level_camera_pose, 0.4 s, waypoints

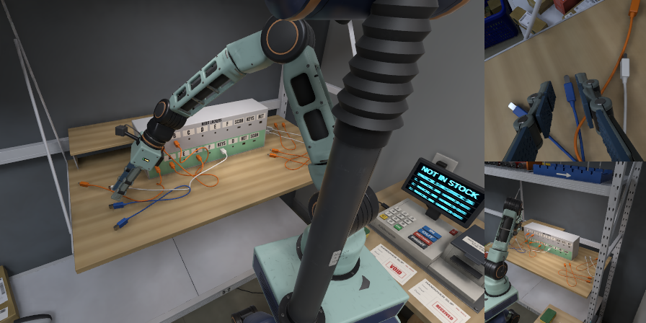R -343 514 598, -59 79 -18, -30 0 96, 30. Camera 583, 2 56 83, 100 -4 0
R414629400441579482470500596030

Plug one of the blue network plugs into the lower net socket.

R415640400428567479473501596030
